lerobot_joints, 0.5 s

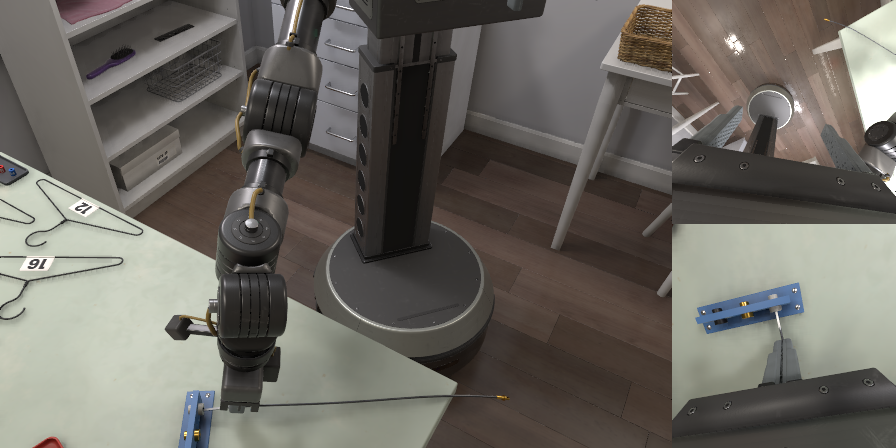R joints 58 24 1 27 -14 -85 -83, 655 -558 32, -5 -18 -98, -97 24 0, 1. L joints 153 -13 -132 86 -27 64 -156, 454 -55 456, 0 0 -100, 0 -100 0, 110. Torso joints 762. Camera 1094 -551 748, -70 21 -68, 29 96 0
{"right_j1.pos": 57.6, "right_j2.pos": 24.3, "right_j3.pos": 0.9, "right_j4.pos": 26.5, "right_j5.pos": -14.2, "right_j6.pos": -85.3, "right_j7.pos": -83.0, "right_grip.pos": 1, "left_j1.pos": 153.3, "left_j2.pos": -13.2, "left_j3.pos": -131.6, "left_j4.pos": 86.2, "left_j5.pos": -27.1, "left_j6.pos": 63.9, "left_j7.pos": -156.0, "left_grip.pos": 100, "t1.pos": 762.0}

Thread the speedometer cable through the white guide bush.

{"right_j1.pos": 57.8, "right_j2.pos": 24.2, "right_j3.pos": 0.7, "right_j4.pos": 26.5, "right_j5.pos": -14.2, "right_j6.pos": -85.4, "right_j7.pos": -82.9, "right_grip.pos": 0, "left_j1.pos": 153.3, "left_j2.pos": -13.1, "left_j3.pos": -131.7, "left_j4.pos": 86.3, "left_j5.pos": -27.1, "left_j6.pos": 63.9, "left_j7.pos": -156.0, "left_grip.pos": 100, "t1.pos": 762.0}
